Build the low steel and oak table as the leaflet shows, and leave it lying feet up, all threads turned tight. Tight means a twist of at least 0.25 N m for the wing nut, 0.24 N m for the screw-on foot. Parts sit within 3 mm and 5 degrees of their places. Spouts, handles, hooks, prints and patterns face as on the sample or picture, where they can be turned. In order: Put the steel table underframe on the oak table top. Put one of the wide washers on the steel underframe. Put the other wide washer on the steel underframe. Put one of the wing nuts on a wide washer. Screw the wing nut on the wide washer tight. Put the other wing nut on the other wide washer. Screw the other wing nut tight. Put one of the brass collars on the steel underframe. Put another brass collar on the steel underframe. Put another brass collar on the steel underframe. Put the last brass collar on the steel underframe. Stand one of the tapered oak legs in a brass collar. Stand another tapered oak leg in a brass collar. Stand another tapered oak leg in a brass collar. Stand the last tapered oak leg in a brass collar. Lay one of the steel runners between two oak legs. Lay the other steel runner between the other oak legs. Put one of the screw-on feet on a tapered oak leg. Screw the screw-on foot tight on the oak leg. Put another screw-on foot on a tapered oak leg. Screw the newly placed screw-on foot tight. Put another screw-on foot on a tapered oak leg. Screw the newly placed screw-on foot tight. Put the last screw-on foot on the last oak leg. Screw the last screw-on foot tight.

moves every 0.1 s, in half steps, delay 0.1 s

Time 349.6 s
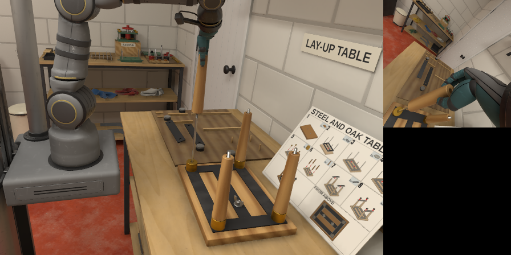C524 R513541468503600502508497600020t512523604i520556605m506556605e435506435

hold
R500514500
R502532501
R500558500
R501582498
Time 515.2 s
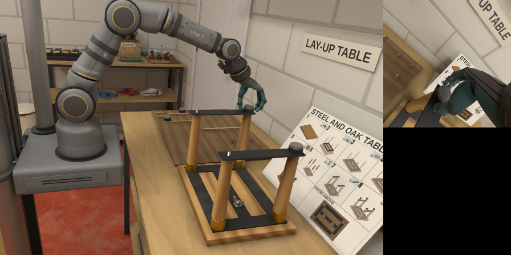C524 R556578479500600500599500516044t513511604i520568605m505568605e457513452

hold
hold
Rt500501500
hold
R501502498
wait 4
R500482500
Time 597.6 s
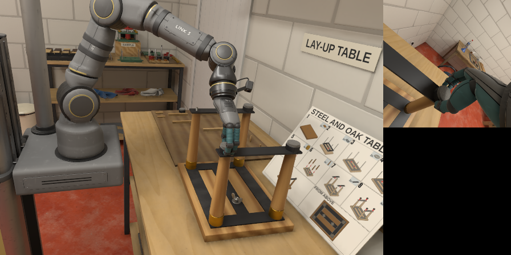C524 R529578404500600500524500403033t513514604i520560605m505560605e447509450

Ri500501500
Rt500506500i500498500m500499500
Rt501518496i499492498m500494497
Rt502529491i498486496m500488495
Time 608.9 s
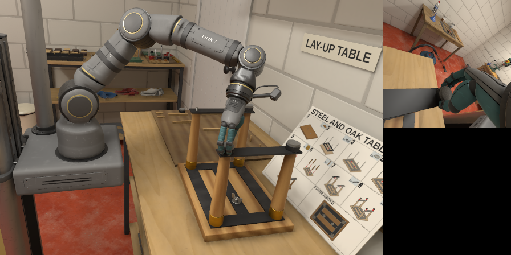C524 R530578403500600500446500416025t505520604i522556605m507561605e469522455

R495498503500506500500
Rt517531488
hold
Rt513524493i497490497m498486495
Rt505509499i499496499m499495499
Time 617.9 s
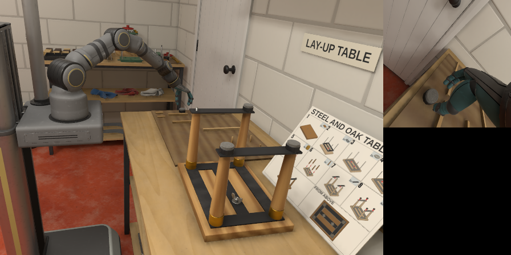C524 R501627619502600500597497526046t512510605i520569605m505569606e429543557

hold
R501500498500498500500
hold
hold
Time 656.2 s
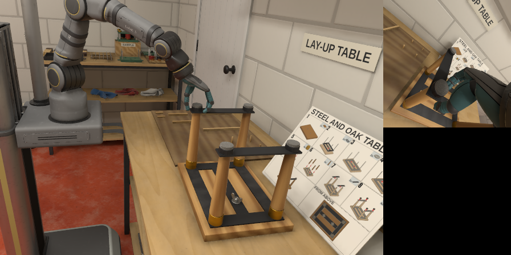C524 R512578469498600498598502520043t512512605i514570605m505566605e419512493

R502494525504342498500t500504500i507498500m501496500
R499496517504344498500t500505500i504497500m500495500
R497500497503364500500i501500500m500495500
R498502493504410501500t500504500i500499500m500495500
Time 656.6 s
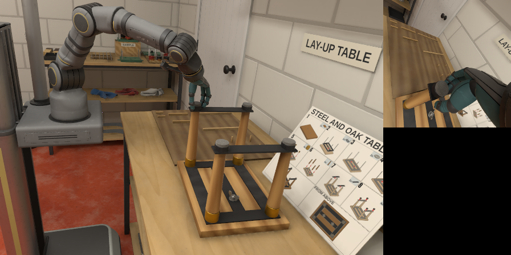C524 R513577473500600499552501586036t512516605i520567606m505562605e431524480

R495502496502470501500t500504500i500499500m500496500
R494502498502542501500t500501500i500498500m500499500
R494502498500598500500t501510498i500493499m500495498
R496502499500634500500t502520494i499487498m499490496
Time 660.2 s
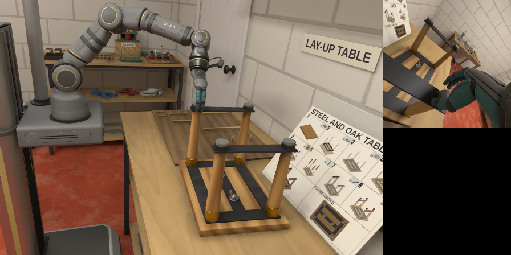C524 R515578474500600500499500400041t518514604i520568605m506568605e436521517

R496496507498482499500t485507497
R489496507498462499500t487506498
R486496501498436499500t491505498
R486496498501416498500t494504499
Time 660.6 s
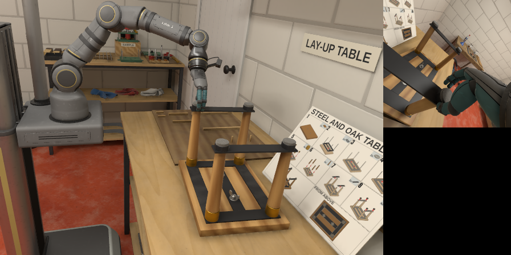C524 R514578476500600500514500401041t506515603i520569605m506569605e432517517

R490498497501404498500t498503500
R494498495500408500500t500502500
R497498497498434499500t502500501
Rt506497501
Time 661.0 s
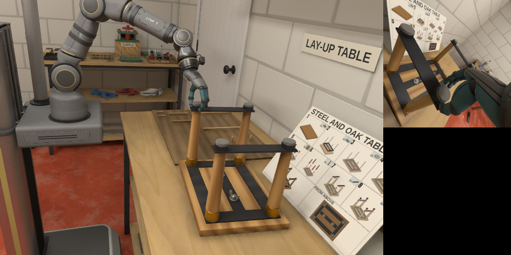C524 R512578475500600500558500419040t504516603i520569605m506569605e421511512

R502498501t508494501
hold
Rt505496501
hold
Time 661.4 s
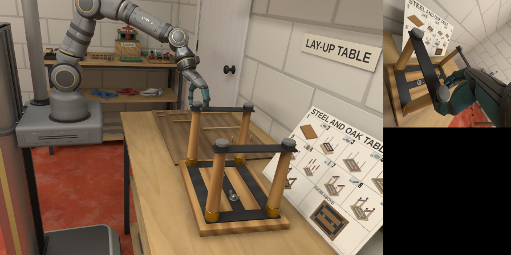C524 R513578476500600499563499422045t512511604i520569605m506569605e420510512

hold
R502502504t500502500i500499500m500499500
R505502507t500504500i500498500
Rt501514498i500493500m500494499
Rt500504500i500495500m500496500
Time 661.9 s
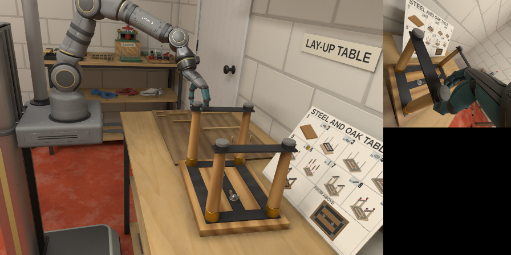C524 R513578476500600499563499422040t513514604i520566605m506567605e420511512

R502500501t499500500i500496500m500491500
Rt500497500i500496500m500496501
Rt500498500i500496500m500496500
Rm500497500
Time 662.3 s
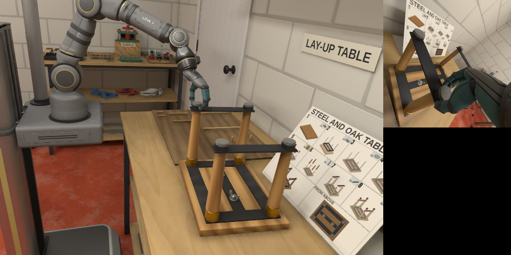C524 R513578477500600499563499422034t513514604i520561605m506561605e420511512

Rt500505500i500499500
Rt501518497i500494499m499492498
Rt503529492i499488497m499487495
Rt502526492
Rt502523493i499488497m500487495
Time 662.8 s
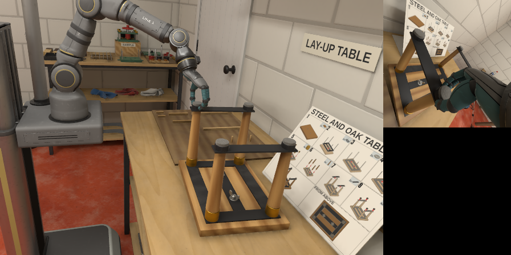C524 R513578477500600499563499422028t513518604i520558605m505559605e420511512

Rt501521494i499489497m500487496
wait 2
R500500500502510501500
R500500500500522500500
R500500500500536500500
R500500500500544500500
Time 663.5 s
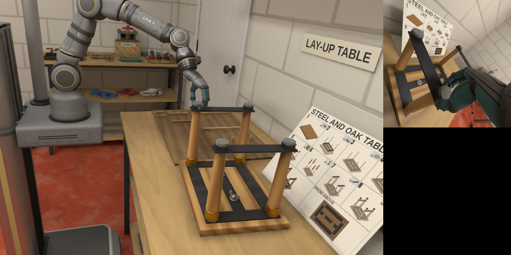C524 R513578477500600500558500418028t513518604i520558605m506559605e422511513

R500500500500550500500
R500500500500548500500i498490498
R500500500500536500500
hold
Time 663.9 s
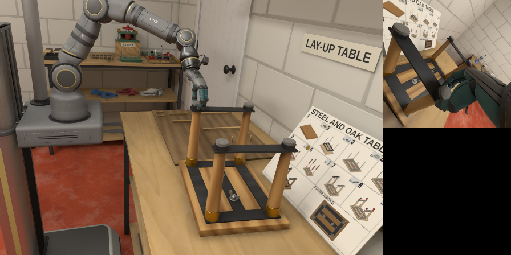C524 R513578477500600500535500406028t513518604i520558605m506559605e426514516

Rt502522494
hold
hold
R500500500500520500500
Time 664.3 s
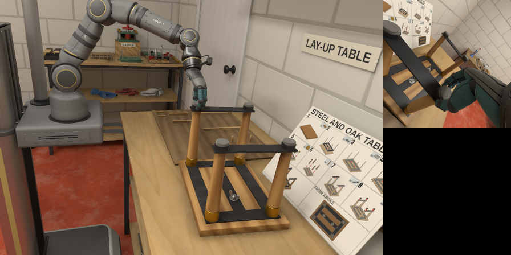C524 R513578477500600500530500405028t513518604i520558605m506559605e427514516

R500500500500540500500
R500500500500556500500
R500500500500562500500
R500500500500564500500
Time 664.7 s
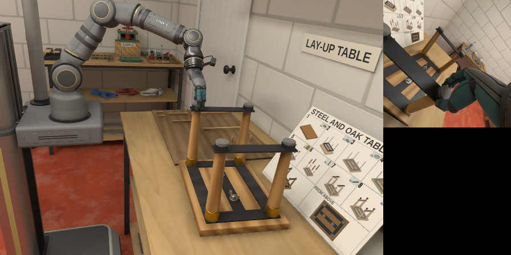C524 R513578476500600500510500401028t513518604i520558605m506559605e433518518

R502500501500560500500
R500500503500544500500
hold
Rt502523493i499489497
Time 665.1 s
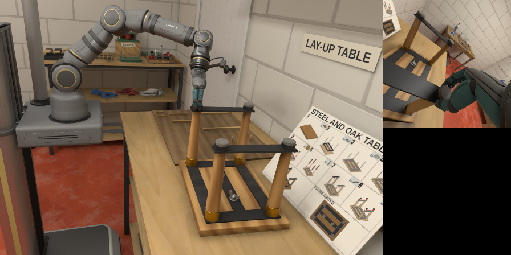C524 R513578476500600499481499402028t512518604i520558605m506559605e439524519

Rt503526491i498487496m499485494
Rt503529489i498486495m499484493
Rt504530489i498485495m499483493
R499500502502504501500
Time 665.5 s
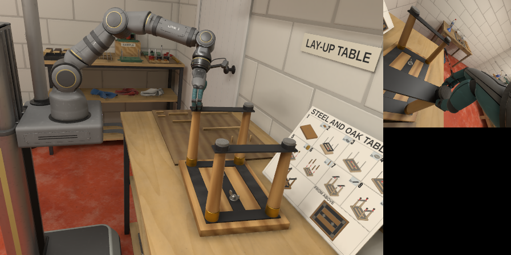C524 R513578476500600499478499402027t512519604i520558605m505559605e440524519

R500500500502522501500
R500500500500544500500
R502500501500560500500
R502500501500566500500t502523493i498489497m500486495
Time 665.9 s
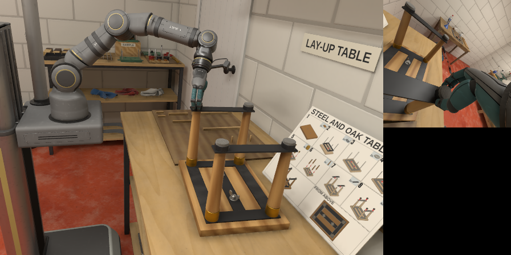C524 R513578476500600499465499406027t513519604i521558605m505559605e444529518

R500500503500550500500t502521494i498490497m500487495
Rt502524492i498488496m499485494
Rt503527491i498486496m499484494
Rt504530489i497484495m499482492
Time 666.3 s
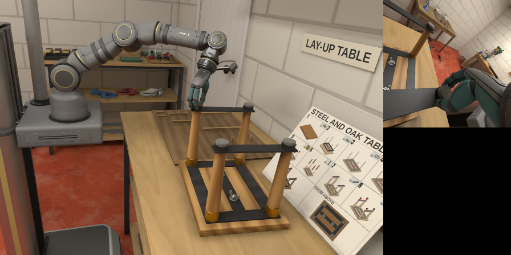C524 R513578476500600499442499418027t512519604i520558605m506559605e449535515

hold
hold
Rt501516496i499492498m499491497
Rt499500500i501500500m499500500
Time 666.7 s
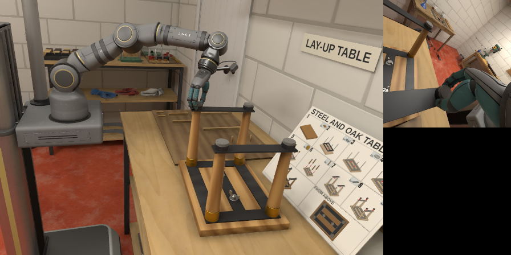C524 R513578476500600499441499419028t513518604i520558605m507559605e449535515

Rt500499500i501501500m500501500
Rt500498500i500501500m500501500
Rt500498500i500502500m500501500
Rt500498500i500502500m500502500
Rt500493500i499508500m500507500
Rt500494500i499509500m499508499
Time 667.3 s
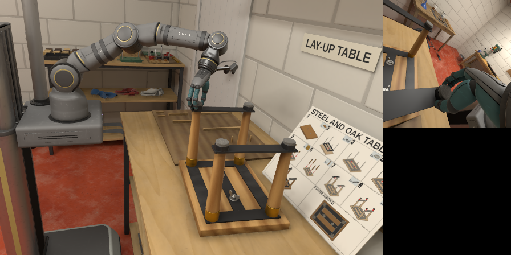C524 R513578477500600499442499419034t513515604i521562605m506563606e449535515

Rt500496500i499505500m499505499
Ri500501500m499501500
R500498497500496500500
R500498497500486500500i500499500
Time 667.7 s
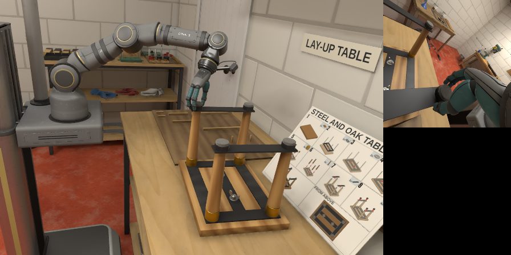C524 R513578477500600499442499419045t513511604i520568605m505569605e449535515

R501498498501460498500m500499500
R501498498501420498500
R500498500500386500500
R497500500500366500500
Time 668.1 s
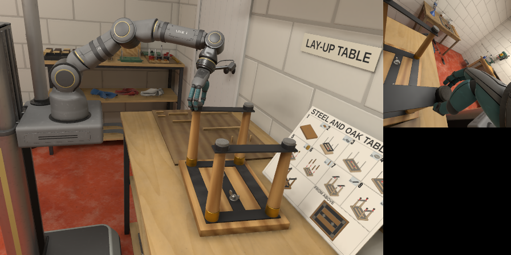C524 R514578476500600500464500407045t513511604i520568605m505568605e441526518

R499500502500358500500
R499502502500356500500
R500502503500356500500t500506500i500494500m500495500
R500502503500360500500t500510500i500490500
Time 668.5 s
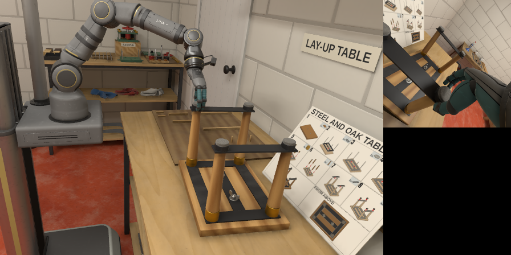C524 R513578476500600501537501407045t513511604i520568605m505568605e424513514

R499498502500378497500t500505500i500495500m500495500
R500496500498418496500t500504500i500499500m500495500
Rt500498500i501498499m500495500
Ri501499499m500495500
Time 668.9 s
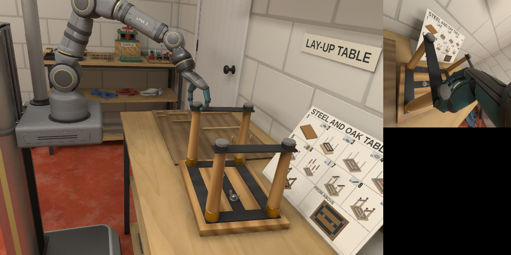C524 R513578476500600500584500445035t513516605i519566606m505561605e417509508

Rt500502500i500499500m500499500
Rt501514497i499494499m500493497
Rt502526493i499487498m500488495
Rt502526492i499487497m500487495
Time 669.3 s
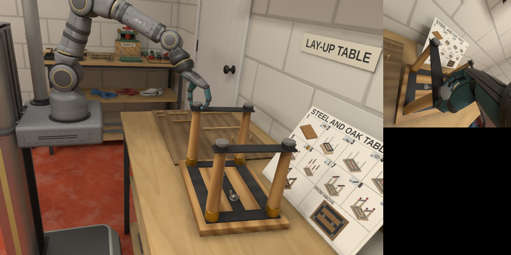C524 R513578477501600500586499449030t513518604i520562605m505560605e416509508

R503500500500508500500t502524493i499491498
R503500500500526500500t502526491i499490498m499485495
R503500500500544500500t503529489i498488497m499484494
R503500500500556500500
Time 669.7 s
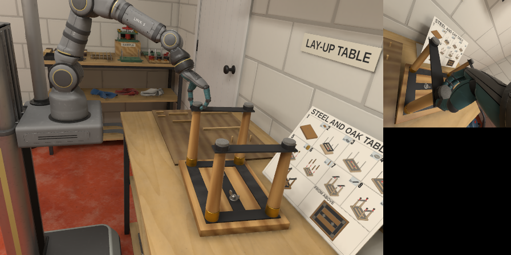C524 R513578477500600500582500443028t512519604i520560605m505559605e417509509

R503498500500562500500
R503498500500564500500
R501498498500558500500
R501498498500540500500
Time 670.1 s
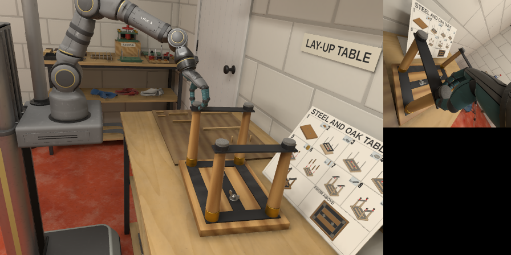C524 R513578477500600500560500420027t512520604i520560605m504560605e421511513

hold
hold
hold
hold
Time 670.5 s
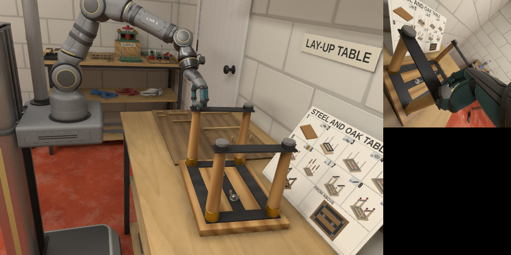C524 R513578477500600500550500413027t512520604i520560605m504560605e423512514

R501500498500522500500
R501500498500540500500
R501500498499556502500
R501500498499562502500
